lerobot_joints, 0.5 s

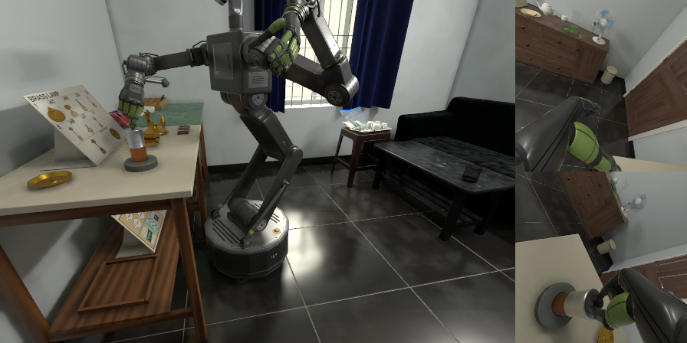R joints 80 21 -86 96 63 -53 -6, 514 56 941, 36 -7 -93, 19 98 0, 5, tips 15 33 124, 16 62 125, 7 45 63, -10 43 56, -22 42 51. L joints -40 56 103 141 83 -105 112, 253 462 1162, 75 -32 -57, -17 -94 30, 96, tips 15 12 123, 21 -106 124, 4 -106 125, -13 -107 122, -28 -104 102. Torso joints 415. Base. Camera 678 989 1142, -55 -72 -42, -79 62 -1
{"right_j1.pos": 80.4, "right_j2.pos": 20.9, "right_j3.pos": -85.9, "right_j4.pos": 95.8, "right_j5.pos": 63.3, "right_j6.pos": -52.9, "right_j7.pos": -6.4, "right_grip.pos": 5, "right_thumb_x.pos": 15.1, "right_thumb_y.pos": 33.5, "right_thumb_z.pos": 124.1, "right_index_x.pos": 15.5, "right_index_y.pos": 62.0, "right_index_z.pos": 125.1, "right_middle_x.pos": 6.7, "right_middle_y.pos": 45.0, "right_middle_z.pos": 62.8, "right_ring_x.pos": -9.8, "right_ring_y.pos": 42.6, "right_ring_z.pos": 55.9, "right_little_x.pos": -22.0, "right_little_y.pos": 41.6, "right_little_z.pos": 50.7, "left_j1.pos": -40.0, "left_j2.pos": 55.6, "left_j3.pos": 103.0, "left_j4.pos": 141.4, "left_j5.pos": 83.2, "left_j6.pos": -105.3, "left_j7.pos": 111.9, "left_grip.pos": 100, "left_thumb_x.pos": 15.0, "left_thumb_y.pos": 12.0, "left_thumb_z.pos": 123.1, "left_index_x.pos": 21.1, "left_index_y.pos": -105.6, "left_index_z.pos": 124.2, "left_middle_x.pos": 4.0, "left_middle_y.pos": -106.2, "left_middle_z.pos": 125.3, "left_ring_x.pos": -12.6, "left_ring_y.pos": -106.9, "left_ring_z.pos": 121.5, "left_little_x.pos": -28.2, "left_little_y.pos": -104.4, "left_little_z.pos": 102.2, "t1.pos": 414.9, "forward.pos": 0.0, "left.pos": 0.0, "turn_left.pos": 0.0}

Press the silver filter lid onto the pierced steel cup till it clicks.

{"right_j1.pos": 80.5, "right_j2.pos": 20.9, "right_j3.pos": -85.9, "right_j4.pos": 95.8, "right_j5.pos": 63.4, "right_j6.pos": -53.0, "right_j7.pos": -6.3, "right_grip.pos": 22, "right_thumb_x.pos": 15.0, "right_thumb_y.pos": 21.9, "right_thumb_z.pos": 124.1, "right_index_x.pos": 14.6, "right_index_y.pos": 72.0, "right_index_z.pos": 125.0, "right_middle_x.pos": 6.7, "right_middle_y.pos": 44.0, "right_middle_z.pos": 68.8, "right_ring_x.pos": -9.8, "right_ring_y.pos": 41.6, "right_ring_z.pos": 59.9, "right_little_x.pos": -22.0, "right_little_y.pos": 40.6, "right_little_z.pos": 53.7, "left_j1.pos": -40.0, "left_j2.pos": 55.5, "left_j3.pos": 103.1, "left_j4.pos": 141.4, "left_j5.pos": 83.2, "left_j6.pos": -105.3, "left_j7.pos": 111.8, "left_grip.pos": 100, "left_thumb_x.pos": 15.0, "left_thumb_y.pos": 12.0, "left_thumb_z.pos": 123.1, "left_index_x.pos": 21.1, "left_index_y.pos": -105.6, "left_index_z.pos": 124.2, "left_middle_x.pos": 4.0, "left_middle_y.pos": -106.2, "left_middle_z.pos": 125.3, "left_ring_x.pos": -12.6, "left_ring_y.pos": -106.9, "left_ring_z.pos": 121.5, "left_little_x.pos": -28.2, "left_little_y.pos": -104.4, "left_little_z.pos": 102.2, "t1.pos": 414.8, "forward.pos": -0.1, "left.pos": 0.0, "turn_left.pos": 0.0}
